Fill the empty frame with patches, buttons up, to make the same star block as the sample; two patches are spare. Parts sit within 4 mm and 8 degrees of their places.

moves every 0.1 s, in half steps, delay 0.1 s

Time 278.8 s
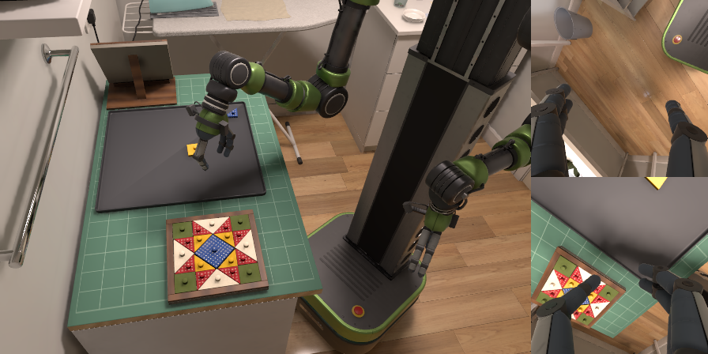C546 R473682437500600500559500581052t500465646i512534647m488535647e548668490 L608714387488590458555542573126t500575645i512426647m488426647e680650440

hold
hold
hold
hold
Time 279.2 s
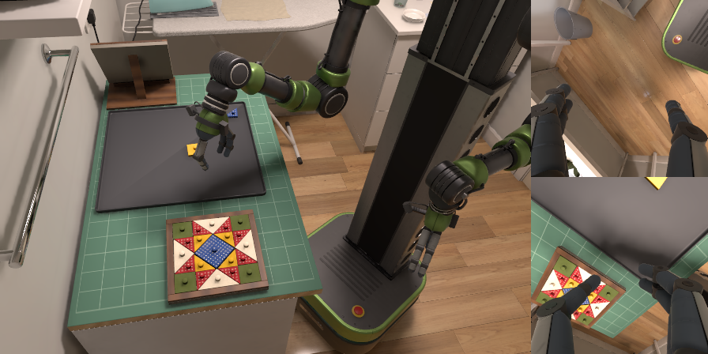C546 R473682437500600500559500581052t500465646i512534647m488535647e548668490 L608714387488590458555542573126t500575645i512426647m488426647e680650440

hold
hold
hold
hold
R502500500
done
